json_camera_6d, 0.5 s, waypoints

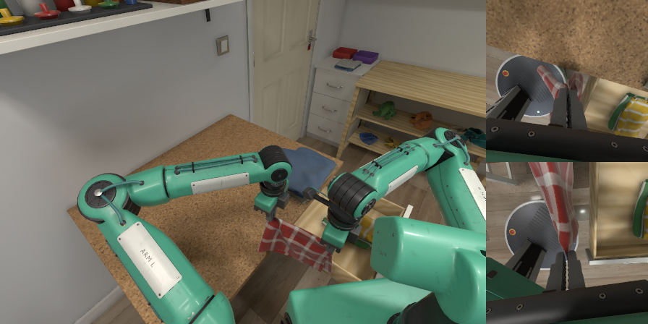R 233 223 626, 5 75 66, 57 -56 59, 5. L 83 161 708, 4 75 66, 57 -56 60, 3. Base. Camera 1555, -4 -75 -66
{"right": {"position": [0.233, 0.223, 0.626], "rotation": [-0.818, -0.350, 0.457, 0.573, -0.564, 0.594], "gripper": 0.005}, "left": {"position": [0.083, 0.161, 0.708], "rotation": [-0.820, -0.352, 0.451, 0.571, -0.559, 0.601], "gripper": 0.003}, "base": [0.000, 0.000, 0.000]}

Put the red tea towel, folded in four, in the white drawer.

{"right": {"position": [0.233, 0.222, 0.627], "rotation": [-0.816, -0.347, 0.462, 0.575, -0.564, 0.592], "gripper": 0.006}, "left": {"position": [0.081, 0.160, 0.710], "rotation": [-0.820, -0.355, 0.449, 0.571, -0.559, 0.601], "gripper": 0.004}, "base": [-0.015, -0.014, -0.113]}
